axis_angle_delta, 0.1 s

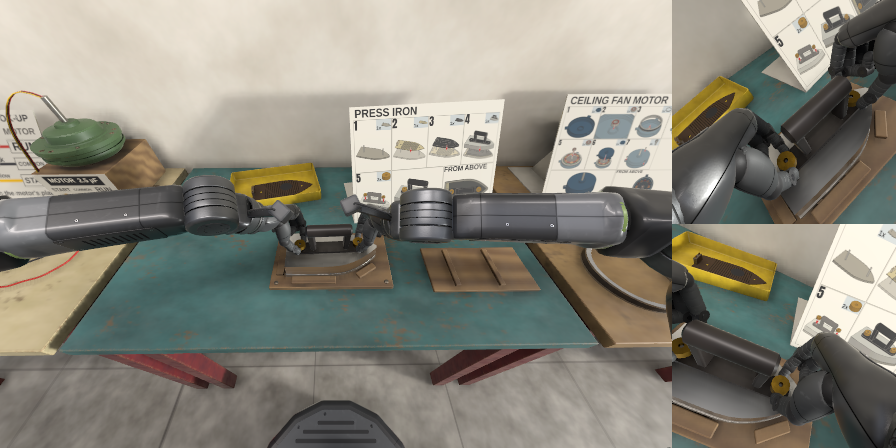R 490 -53 71, -1 30 -96, 100 0 -1, 9, tips 14 31 124, 16 65 125, 7 44 63, -10 42 56, -22 42 51. L 482 83 72, -10 -26 -96, -95 31 1, 9, tips 16 -32 124, 15 -65 125, 7 -45 62, -10 -43 56, -22 -42 51. Base. Head 0 37. Camera 163 0 480, 68 0 -73, 0 -100 0

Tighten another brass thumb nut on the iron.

right position: 0.1 0.1 0.0; rotation: -0.02 -0.02 -1.00 28.9; gripper: 0.0; thumb: 0.3 1.2 -0.4; index: 0.1 -1.1 -0.3; middle: 0.0 0.0 0.0; ring: 0.0 0.0 0.0; little: 0.0 0.0 0.0
left position: 0.2 0.0 0.0; rotation: -0.03 -0.03 -1.00 17.5; gripper: 0.0; thumb: 0.0 -1.1 -0.3; index: 0.2 1.2 -0.3; middle: 0.0 0.0 0.0; ring: 0.0 0.0 0.0; little: 0.1 0.0 0.0
base: 0.0 0.0 0.0
